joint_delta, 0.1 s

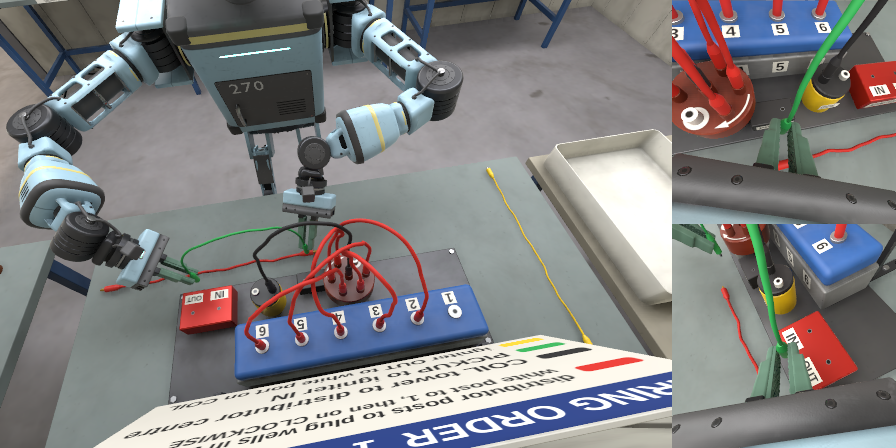R joints 102 48 -86 79 -61 57 -55, 607 -211 133, 18 66 -73, 96 -27 0, 11. L joints 107 30 -97 109 -137 64 69, 568 53 126, 64 -23 -74, -37 -93 -3, 11. Torso joints 452. Base. Camera 934 92 765, -54 5 -84, 16 99 -4

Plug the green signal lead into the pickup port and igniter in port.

R489474507424548507431490 L480448498483433551605489 B500500500
